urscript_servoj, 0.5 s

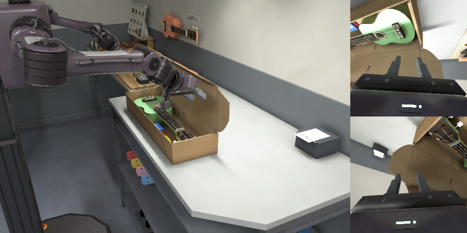R joints 75 88 -85 113 -29 -8 69, 574 -339 277, 75 25 -61, -51 81 -30, 40. L joints 78 84 -94 117 -34 -13 93, 528 299 213, 62 -25 -75, 36 93 -1, 40. Torso joints 804. Base. Camera 112 -1291 683, 33 85 -41, 93 -38 -2
servoj([1.3021, 1.5303, -1.4775, 1.9774, -0.4982, -0.1471, 1.1960]) # right
rq_move(163) # right
servoj([1.3668, 1.4746, -1.6413, 2.0498, -0.5970, -0.2259, 1.6184]) # left
rq_move(162) # left
set_torso([0.804])
set_base([0.000, 0.000, 0.0000])

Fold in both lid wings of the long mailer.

servoj([1.3507, 1.3365, -1.5410, 1.5098, -0.5466, 0.2375, 1.2367]) # right
servoj([1.3993, 1.3653, -1.6235, 1.5434, -0.5338, 0.2385, 1.3198]) # left
set_base([0.000, 0.000, 0.0001])
